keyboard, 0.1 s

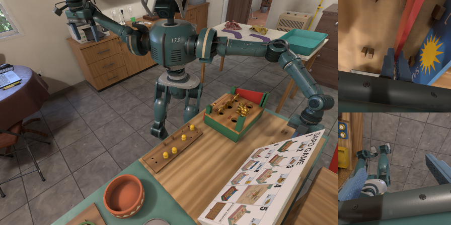R -417 267 855, 0 100 0, -92 0 39, 110. L 523 655 472, -14 98 -14, 68 -1 -73, 5. Base. Camera 712, -4 68 73, 100 7 0

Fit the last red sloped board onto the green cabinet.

L> r10 x5
